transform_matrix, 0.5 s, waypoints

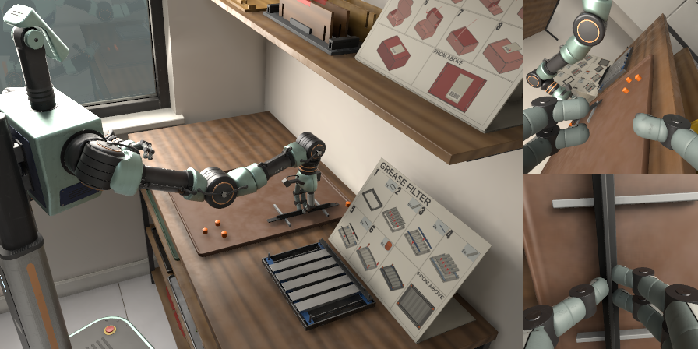R 653 -407 32, 1 3 -100, 35 94 3, 1, tips 0 -10 145, 12 8 147, -12 8 147. L 354 47 113, 5 -100 -1, -63 -2 -78, 33, tips 0 26 129, 12 -24 130, -12 -24 130. Base. Camera -358 -1225 974, 60 60 -53, 72 -69 2
right matrix: -0.938 0.347 0.013 0.653 0.347 0.937 0.027 -0.407 -0.003 0.030 -1.000 0.032; gripper: 0.001; thumb: 0.000 -0.010 0.145; index: 0.012 0.008 0.147; middle: -0.012 0.008 0.147
left matrix: -0.778 -0.626 0.054 0.354 -0.051 -0.023 -0.998 0.047 0.627 -0.779 -0.014 0.113; gripper: 0.033; thumb: 0.000 0.026 0.129; index: 0.012 -0.024 0.130; middle: -0.012 -0.024 0.130
base: 0.000 0.000 0.000

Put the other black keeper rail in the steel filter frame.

right matrix: -0.938 0.347 0.012 0.658 0.347 0.937 0.035 -0.396 0.001 0.037 -0.999 0.065; gripper: 0.000; thumb: 0.000 -0.002 0.142; index: 0.012 0.002 0.144; middle: -0.012 0.000 0.143
